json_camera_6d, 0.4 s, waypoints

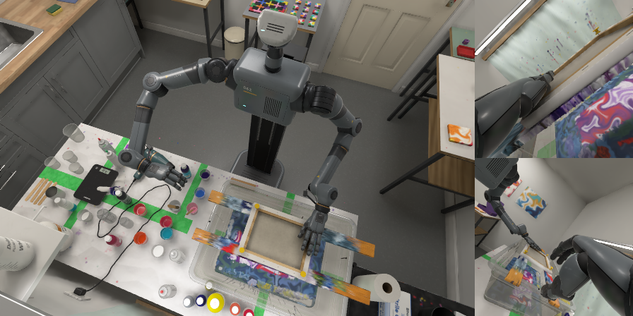R -252 101 1068, 57 59 57, 71 0 -71, 55, tips 17 11 124, 27 82 125, 6 83 125, -16 82 121. L 318 357 1142, -17 79 59, 32 -52 79, 28, tips 58 -103 73, 33 -143 97, 6 -153 101, -22 -144 97. Base. Camera 1365, 1 -46 -89
{"right": {"position": [-0.252, 0.101, 1.068], "rotation": [0.420, -0.805, 0.420, 0.709, 0.002, -0.705], "gripper": 0.055, "thumb": [0.017, 0.011, 0.124], "index": [0.027, 0.082, 0.125], "middle": [0.006, 0.083, 0.125], "ring": [-0.016, 0.082, 0.121]}, "left": {"position": [0.318, 0.357, 1.142], "rotation": [-0.933, -0.321, 0.164, 0.318, -0.521, 0.792], "gripper": 0.028, "thumb": [0.058, -0.103, 0.073], "index": [0.033, -0.143, 0.097], "middle": [0.006, -0.153, 0.101], "ring": [-0.022, -0.144, 0.097]}, "base": [0.000, 0.000, 0.000]}

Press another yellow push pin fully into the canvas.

{"right": {"position": [-0.251, 0.103, 1.068], "rotation": [0.420, -0.806, 0.418, 0.710, 0.004, -0.704], "gripper": 0.055, "thumb": [0.017, 0.011, 0.124], "index": [0.026, 0.082, 0.125], "middle": [0.006, 0.083, 0.125], "ring": [-0.016, 0.082, 0.121]}, "left": {"position": [0.319, 0.363, 1.155], "rotation": [-0.935, -0.318, 0.155, 0.308, -0.515, 0.800], "gripper": 0.029, "thumb": [0.058, -0.103, 0.073], "index": [0.033, -0.143, 0.097], "middle": [0.006, -0.153, 0.101], "ring": [-0.022, -0.145, 0.097]}, "base": [0.000, 0.000, 0.000]}
